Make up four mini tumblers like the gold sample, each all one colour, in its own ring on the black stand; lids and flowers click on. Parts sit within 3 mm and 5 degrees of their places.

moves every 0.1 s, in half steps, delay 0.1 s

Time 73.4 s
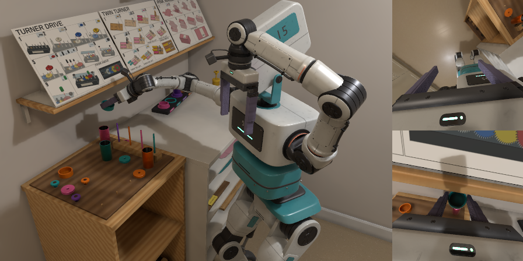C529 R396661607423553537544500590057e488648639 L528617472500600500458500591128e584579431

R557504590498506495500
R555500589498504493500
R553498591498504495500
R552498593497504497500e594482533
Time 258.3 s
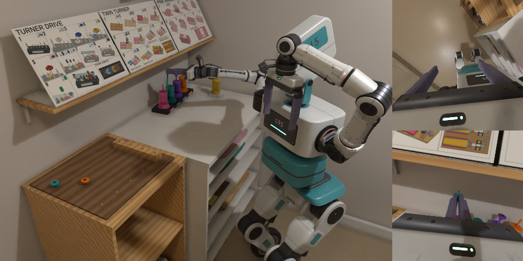C529 R457655712409511541541500591006e590663698 L571636513500600500455500589128e628597473

R508500605497528497500e482492502
R505502593499526497500e478498503
R504500572501520498500e482500502
R504502550498514499500e487502502
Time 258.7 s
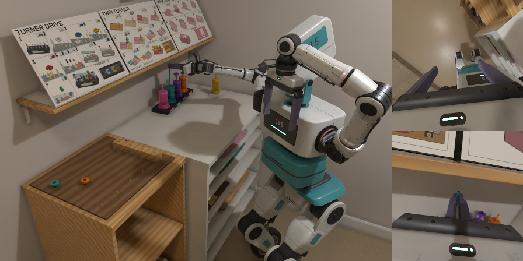C529 R458655732419513557557500582006e586662699 L571636513500600500455500589128e628598473

R501502528498508499500
R501502515500506500500
R502500507
hold
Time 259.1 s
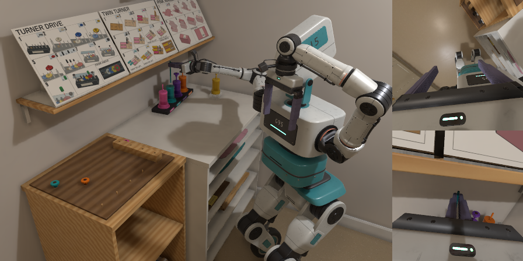C529 R458656736422514561561500579006e585662699 L571636513500600500455500589128e628597473

hold
hold
R492514504
R488526509
R491528507
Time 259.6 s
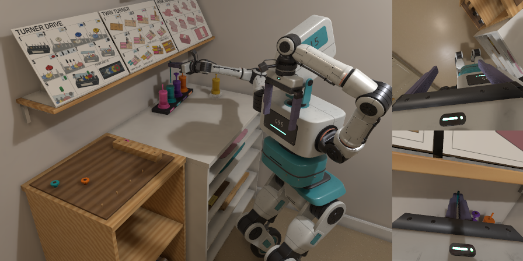C529 R457657737422514561561500579006e584662699 L571636512500600500455500589128e628597473

R497524501
R500520500
R500518500
R500512500
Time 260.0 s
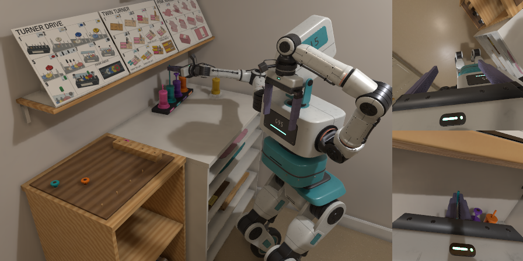C529 R457662738422514561561500579006e584663699 L571636513500600500455500589128e628597473

hold
hold
hold
R500518500
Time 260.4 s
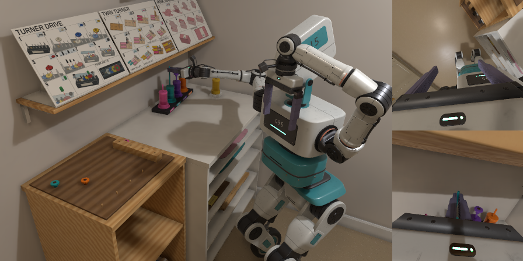C529 R457664738422514561561500579006e584663699 L571636513500600500455500589128e628597473

R500540500e503518499
R500556500e503524499
R500564500e503524499
R500562500e503520499
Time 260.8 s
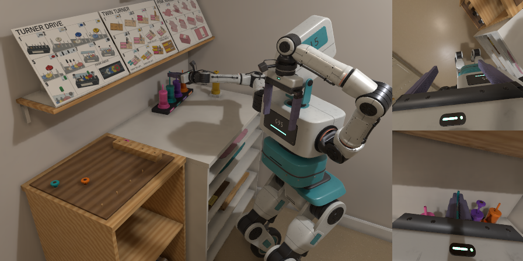C529 R457675737422514561561500579006e585668699 L571636513500600500455500589128e628598473

R499556502e503518499
R500540500e496516499
R500524500501500498530
R500512500
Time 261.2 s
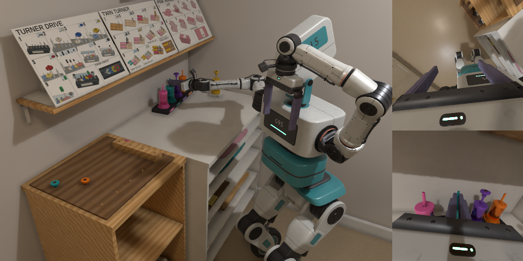C529 R457684738422514561561500579006e585671699 L571636513500600500455500589128e628597473

hold
hold
hold
hold
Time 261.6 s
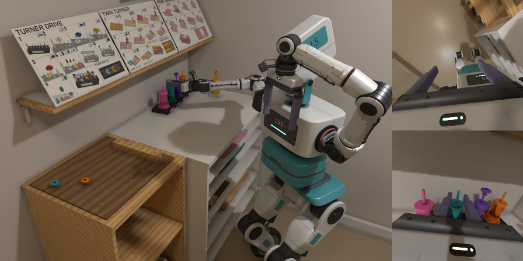C529 R457685738422514561561500579036e585671699 L571636513500600500455500589128e628598473

hold
hold
R509484493
R521466482
R533450471
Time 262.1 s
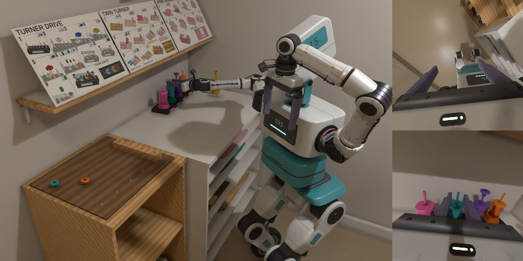C529 R459681736422514561561500579036e587669698 L571636513500600500455500589128e628597473

R536442464498500499500e533484497
R525452454497498497500
R509470446497498497500
R487494436496498494500
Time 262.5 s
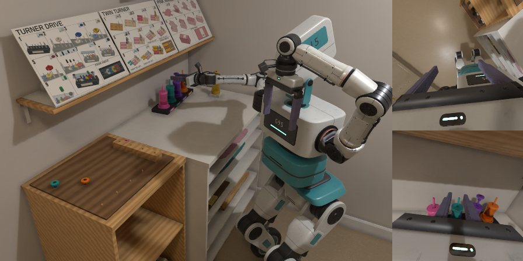C529 R464671726421516559560500580036e591665698 L571636512500600500455500589128e628598473

R467514425494496492500
R455530418494496492500e435502505
R446540417494496494500
R442548418496496494500
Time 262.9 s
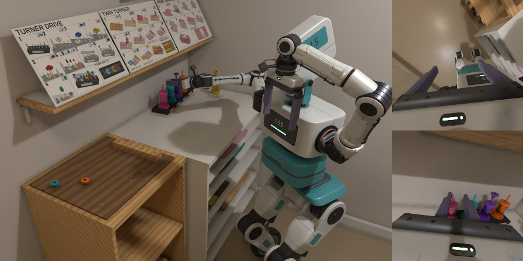C529 R455677708421524556558500582036e578665699 L571636513500600500455500589128e628598473

R444554423498496495500
R446552430497496497500
R452548438499496497500
R463538453
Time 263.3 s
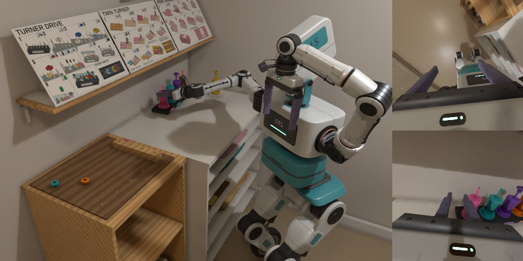C529 R443688692420527554556500583036e560663697 L571636513500600500455500589128e628598473

R475526468500496500500
R486514485
hold
R500500500498500499500
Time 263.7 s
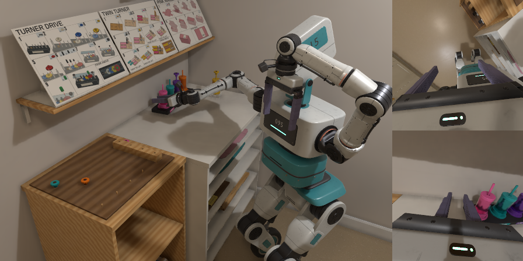C529 R440692688419527553554500584036e555663696 L571636513500600500455500589128e628598473

hold
hold
B500500501
B501500507
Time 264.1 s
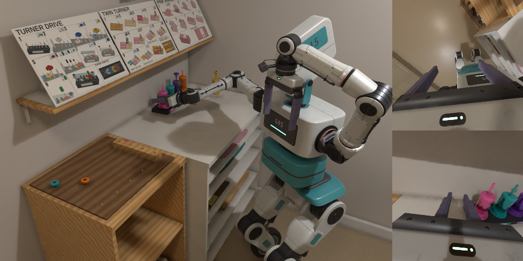C529 R440692688419527552554500584036e555663696 L571636512500600500455500589128e628598473

B501500518
B501500531
R499500496 B502500544
B502500554
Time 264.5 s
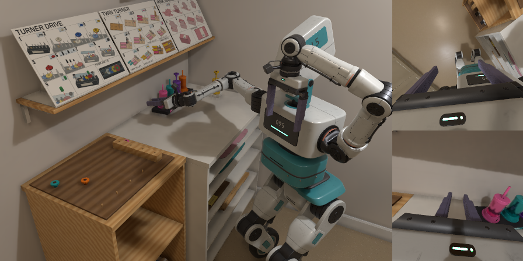C529 R430691671415527545547500588036e544663689 L576636508500600500447500585128e637598475

R499500497 L501500498 B503500562
B503500568
R499500497 B503500572
B503501574
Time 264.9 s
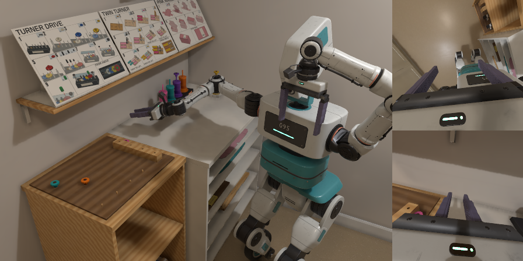C529 R412692629407527526527500596036e520663671 L590636501500600500431500572128e656598480

B503501573
B503500569
B502500564
R499500502 B502500556
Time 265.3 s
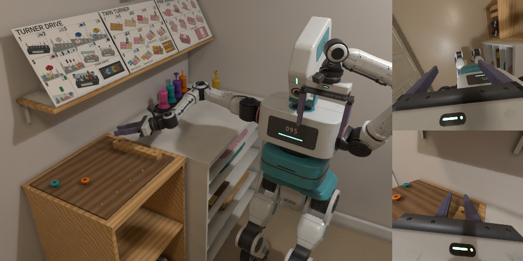C529 R404692583404527506506500600036e500664647 L605636496500600500417500555128e674598490

B502500546
R501500503 B502500534
B501500522
R501500504 B500500510
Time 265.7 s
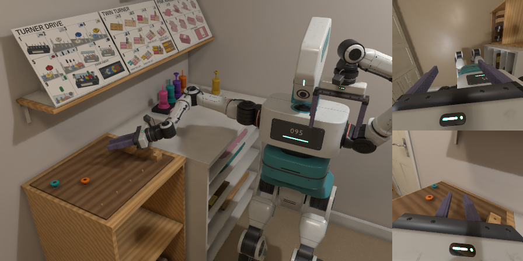C529 R404692559404527495495500600036e493663633 L613636494500600500411500546128e682598496

L497500501
R499500502
hold
hold
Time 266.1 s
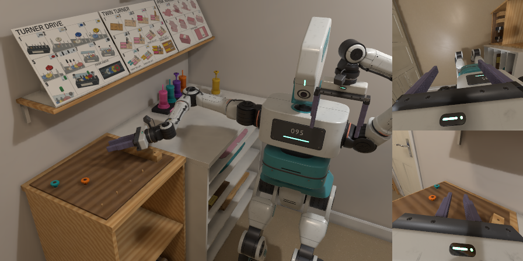C529 R404691559404527495495500600036e493663633 L613636494500600500411500545128e682598496

hold
R491492484500496500509
R480484467500492500500
R470476447500490500500
R460470433499486502500
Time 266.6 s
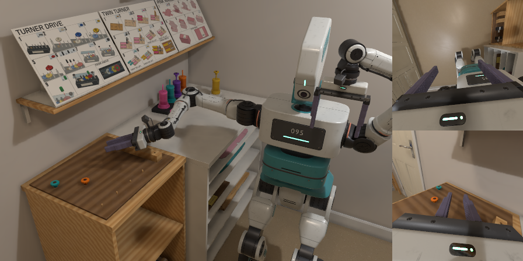C529 R401689554404527491491500600036e490664629 L613636495500600500411500545128e682598496

R455470423499484502500
R454476420499482502500
R459490428499484502500
R469508444500490500500
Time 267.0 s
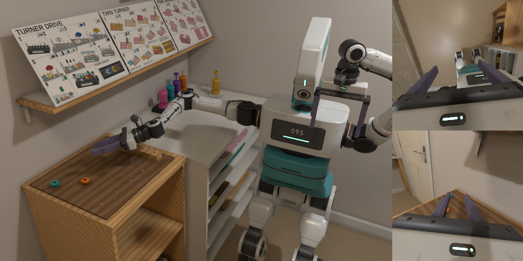C529 R391683537406526480479500598045e484664619 L613636494500600500411500545128e682598497

R479534463500494500500
R487558476499496502500
R494572487
R498574495500498500500
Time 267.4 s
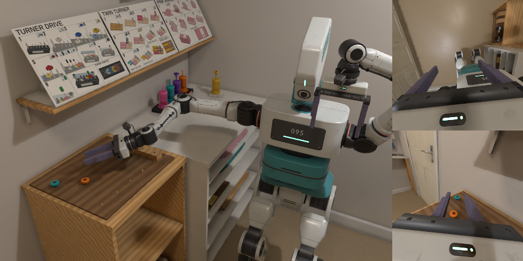C529 R387693530406526476475500597045e482665613 L613636495500600500411500545128e682598497

R501562498
R500544500
R500526500
R500516500
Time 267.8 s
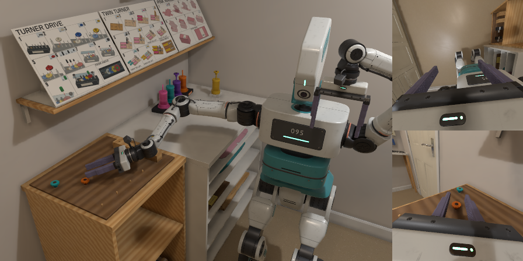C529 R387705529407526475474500597045e481667611 L613636494500600500411500545128e682598496

hold
hold
hold
R494508500
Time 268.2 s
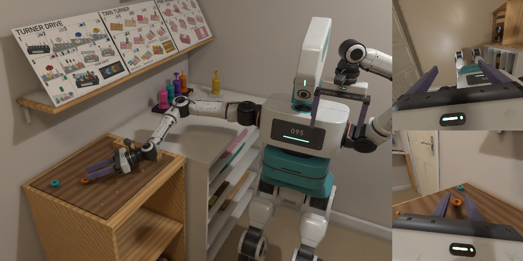C529 R387706529407526475474500597045e481667611 L613636494500600500411500545128e682598496

R490518499
R488526498
R490528499
R494522498
